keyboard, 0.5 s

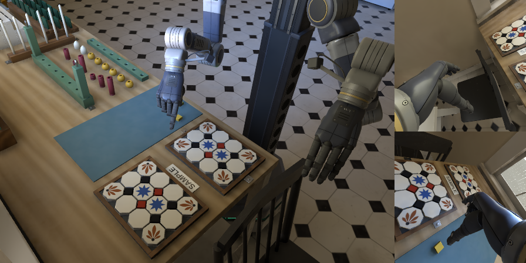R -43 650 752, 0 100 0, -18 0 -98, 72, tips 15 -13 123, 15 105 124, 6 44 74, -10 40 66, -22 39 60. L 292 510 459, 0 100 0, 56 0 83, 96, tips 15 12 123, 21 -106 124, 4 -106 125, -13 -107 122, -28 -104 102. Base. Camera 741, 3 69 72, 100 -4 0

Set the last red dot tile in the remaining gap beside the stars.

R> a3 r2 w1 x1
